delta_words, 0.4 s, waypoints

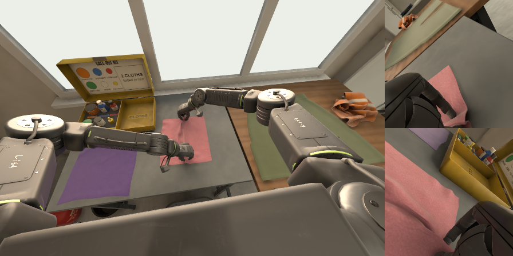R -48 582 451, 0 100 0, -99 0 12, 3, tips 13 28 105, 13 49 106, 5 37 62, -8 34 55, -18 33 50. L -25 582 214, 0 100 0, -97 0 -26, 5, tips 13 -26 105, 13 -50 106, 5 -36 62, -9 -34 55, -18 -33 50. Base. Head -9 56. Camera 595, 0 83 56, 100 0 0

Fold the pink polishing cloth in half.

R down 4 cw 1 close 3t499507500i501491499m500500499r500500500l500499500 L left 2 down 5 tipaway 0 close 5t500492500i500502499m500500500r500500500l500500500 B500500500
